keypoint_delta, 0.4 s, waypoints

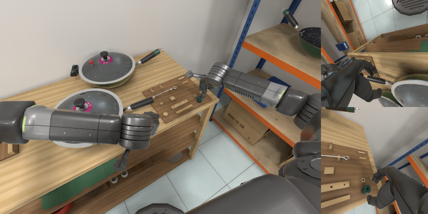R 209 560 563, 0 100 0, 16 0 99, 44, tips 15 17 124, 24 76 125, 7 76 125, -10 40 66, -21 39 59. L -87 469 331, -52 44 73, -74 -66 -12, 45, tips 15 -17 124, 24 -77 125, 7 -77 125, -10 -40 66, -22 -39 60. Base. Head -22 50. Camera 633, 0 77 64, 100 0 0

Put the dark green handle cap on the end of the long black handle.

R500500500500500496501500505t500500500i500500500m500501500r500500500l501500500 L486559501563426555526445540t500500500i500501500m500500500r500500500l500500500 B500500500
